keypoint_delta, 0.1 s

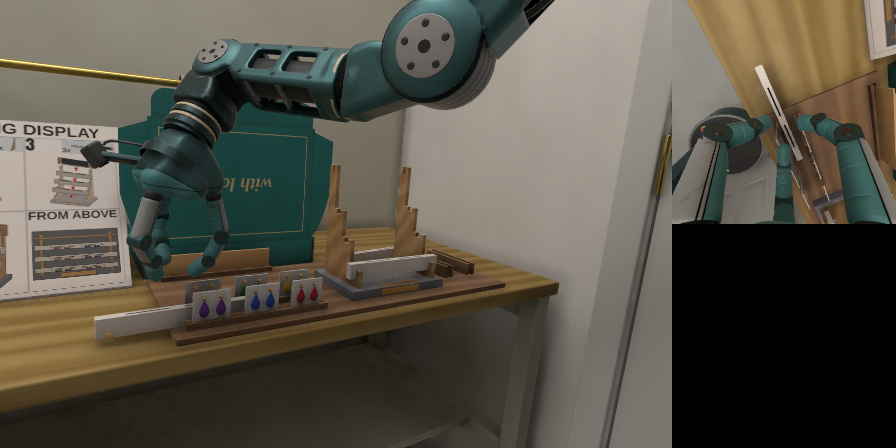R -193 159 517, -13 99 10, 34 -5 94, 36, tips 0 -25 153, 23 13 153, -23 13 153. Base. Camera 254, 1 19 98, 100 -6 0

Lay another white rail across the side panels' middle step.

R479516484504501518510499499t500501500i498499500m501499500 B500500500
